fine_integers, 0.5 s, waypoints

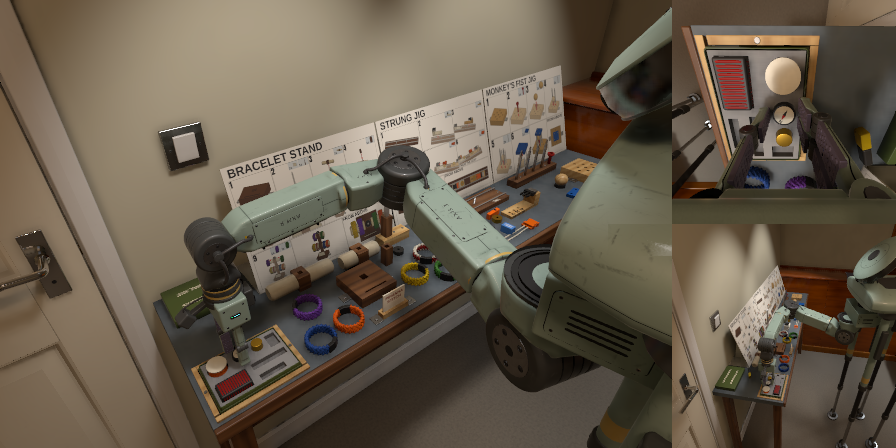R 684 196 856, 0 0 -100, 97 -23 0, 36. Base. Camera 162 450 1474, 58 -61 -54, -74 -66 -5
68373,19622,85562,24604,19524,-2,3551,0,0,0

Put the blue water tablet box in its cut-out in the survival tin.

68363,19529,87952,24478,19425,517,4005,1,-3,0
